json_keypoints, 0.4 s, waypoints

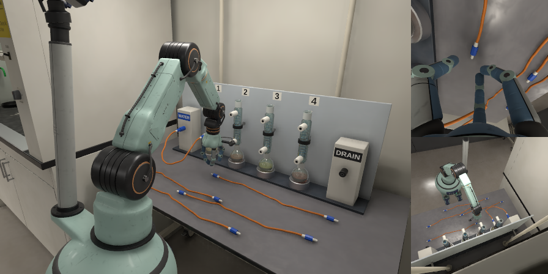R 509 145 86, 3 9 -100, -98 19 -2, 31, tips 0 -51 147, 8 5 147, -9 5 147. Base. Camera -368 -545 629, 72 59 -35, 63 -77 -1
{"arm": {"points": [505.4, 133.6, 205.8, 534.5, 139.6, 86.8, 484.4, 149.6, 86.0], "thumb": [0.0, -50.6, 146.7], "index": [8.2, 5.1, 146.5], "middle": [-8.8, 5.4, 146.8]}, "base": [0.0, 0.0, 0.000]}

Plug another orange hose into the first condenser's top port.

{"arm": {"points": [516.7, 120.0, 181.0, 544.3, 127.7, 61.7, 493.6, 134.2, 61.4], "thumb": [0.0, -50.0, 146.9], "index": [8.9, 5.3, 146.5], "middle": [-8.9, 5.4, 146.8]}}
